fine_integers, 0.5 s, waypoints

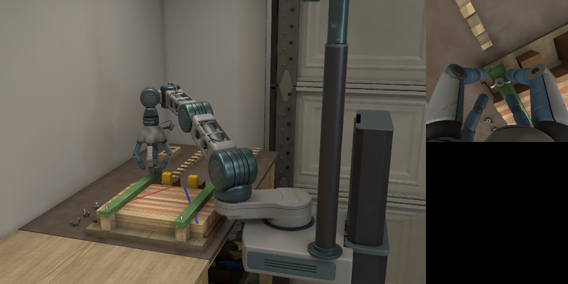R 604 -235 116, 0 0 -100, -28 96 0, 55, tips 0 -36 158, 35 0 157, 0 38 158, -38 0 158. Base. Camera -111 1288 679, 29 -92 -27, -96 -29 -1
60351,-23547,11610,-4406,31082,24,5511,0,-3612,15779,3497,0,15697,0,3799,15768,-3768,0,15759,0,0,0

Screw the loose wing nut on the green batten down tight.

59576,-23768,11556,-4354,31133,63,3645,0,-2177,15728,2239,0,15718,0,2403,15714,-2337,0,15730,0,0,0
